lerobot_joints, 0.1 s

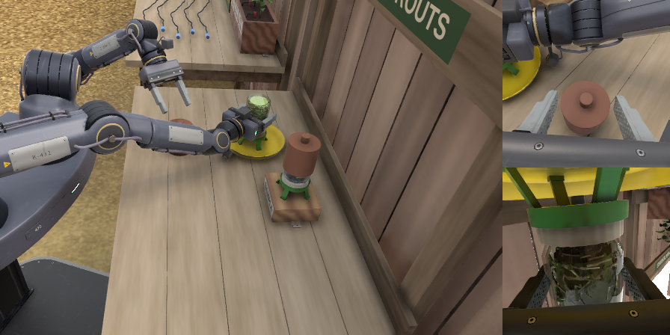R joints -50 107 -18 24 146 30 -145, 531 492 105, 36 93 -2, -93 36 0, 81. L joints 116 97 126 128 108 -81 -26, 308 372 136, 63 -42 -66, -55 -83 0, 67. Torso joints 516. Camera 694 -566 764, -12 76 -63, 96 25 12
{"right_j1.pos": -50.3, "right_j2.pos": 106.7, "right_j3.pos": -18.0, "right_j4.pos": 24.0, "right_j5.pos": 145.9, "right_j6.pos": 30.3, "right_j7.pos": -144.6, "right_grip.pos": 74, "left_j1.pos": 116.4, "left_j2.pos": 96.8, "left_j3.pos": 125.5, "left_j4.pos": 128.3, "left_j5.pos": 107.9, "left_j6.pos": -81.4, "left_j7.pos": -25.9, "left_grip.pos": 61, "t1.pos": 516.3}

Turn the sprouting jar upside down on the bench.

{"right_j1.pos": -50.3, "right_j2.pos": 106.7, "right_j3.pos": -18.0, "right_j4.pos": 24.1, "right_j5.pos": 145.8, "right_j6.pos": 30.2, "right_j7.pos": -144.5, "right_grip.pos": 78, "left_j1.pos": 116.4, "left_j2.pos": 96.8, "left_j3.pos": 125.6, "left_j4.pos": 128.3, "left_j5.pos": 108.0, "left_j6.pos": -81.4, "left_j7.pos": -25.9, "left_grip.pos": 61, "t1.pos": 516.2}
